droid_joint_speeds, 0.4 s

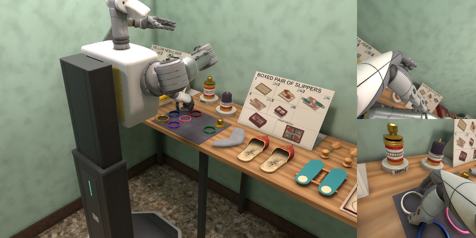R joints 92 -1 -106 72 -125 77 -17, 585 160 23, 31 30 -90, 67 -74 -1, 42, tips 12 9 134, 16 88 135, 7 47 77, -11 44 68. L joints 28 57 20 127 -99 68 -82, 508 214 514, 25 -96 -16, -95 -27 13, 104, tips 9 10 133, 25 -112 135, 6 -113 135, -11 -113 131. Torso joints 746. Base. Camera -659 -992 857, 63 61 -47, 69 -72 -1

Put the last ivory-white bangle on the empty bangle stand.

[0.22, 0.36, 0.09, 0.29, 0.16, 0.05, -0.07, 0.74, 0.000, 0.004, -0.002, 0.000, -0.002, -0.001, 0.000, 0.000, -0.011, 0.000, 0.001, -0.011, 0.00, 0.00, 0.00, 0.00, 0.00, 0.00, 0.00, 0.00, 0.000, 0.000, 0.000, 0.000, 0.000, 0.000, 0.000, 0.000, 0.000, 0.000, 0.000, 0.000, 0.000, 0.000, 0.000, 0.000]
